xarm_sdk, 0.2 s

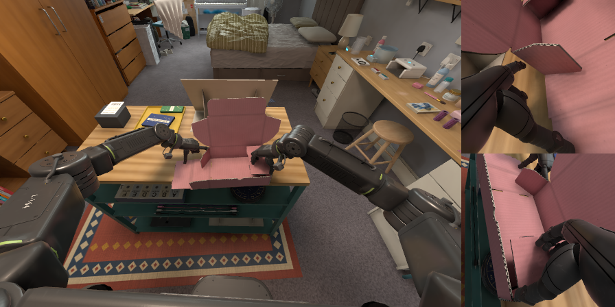R 507 -97 894, -6 -6 -100, 65 75 -8, 66, tips 13 1 104, 18 78 106, 3 80 105, -11 78 102, -23 77 91. L 609 187 813, 4 -7 -100, -42 90 -8, 78, tips 23 13 101, 22 -121 81, 5 -34 54, -8 -31 50, -18 -32 46. Base. Camera 130 2 1402, 65 3 -76, 5 -100 0
right.set_servo_cartesian([506.9, -97.1, 894.1, -175.2, -0.3, 139.2])
right.set_gripper_position(696)
right.move_thumb(12.7, 0.6, 104.1)
right.move_index(17.8, 78.1, 105.7)
right.move_middle(3.2, 80.3, 105.3)
right.move_ring(-10.6, 78.3, 102.2)
right.move_little(-22.9, 77.2, 90.9)
left.set_servo_cartesian([609.3, 186.8, 812.8, -175.6, 0.2, -154.9])
left.set_gripper_position(820)
left.move_thumb(22.8, 13.1, 101.2)
left.move_index(21.9, -120.6, 81.4)
left.move_middle(4.7, -33.9, 53.9)
left.move_ring(-8.4, -31.4, 49.6)
left.move_little(-18.1, -31.6, 46.1)
base.move(0.0, 0.0, 0.0)

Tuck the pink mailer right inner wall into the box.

right.set_servo_cartesian([508.8, -101.5, 891.4, -177.2, -0.3, 149.2])
right.set_gripper_position(694)
right.move_thumb(12.8, 0.7, 104.2)
right.move_index(17.8, 78.6, 105.2)
right.move_middle(4.1, 79.1, 105.3)
right.move_ring(-10.6, 78.5, 102.2)
right.move_little(-23.5, 79.3, 90.0)
left.set_servo_cartesian([605.7, 187.8, 800.5, -174.3, -0.1, -154.6])
left.set_gripper_position(658)
left.move_thumb(31.3, 4.4, 102.6)
left.move_index(21.6, -120.5, 81.6)
left.move_middle(4.7, -33.4, 54.5)
left.move_ring(-8.7, -31.4, 49.8)
left.move_little(-17.1, -31.1, 46.5)
base.move(-0.1, -0.1, 0.0)
